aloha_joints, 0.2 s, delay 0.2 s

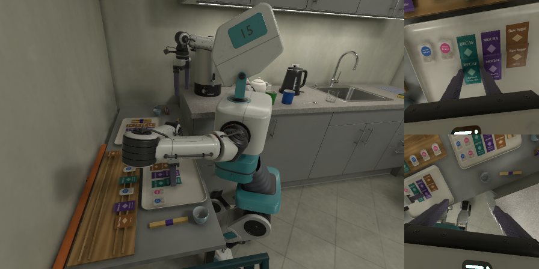R joints 152 29 -123 89 -39 97 -134, 404 -175 331, 0 0 -100, 0 -100 0, 128. L joints 113 50 -119 138 -88 72 -65, 300 186 19, 1 0 -100, 51 -86 0, 46. Torso joints 231. Base. Camera -18 832 650, 25 -84 -48, -95 -31 5
[1.971, 0.874, -2.073, 2.411, -1.544, 1.258, -1.137, 0.36, 2.655, 0.515, -2.153, 1.545, -0.688, 1.696, -2.338, 1.00, 0.231, 0.000, 0.000, 0.000]

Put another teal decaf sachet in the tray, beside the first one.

[1.972, 0.876, -2.073, 2.410, -1.542, 1.259, -1.140, 0.48, 2.655, 0.515, -2.153, 1.545, -0.688, 1.696, -2.337, 1.00, 0.231, 0.000, 0.000, 0.000]
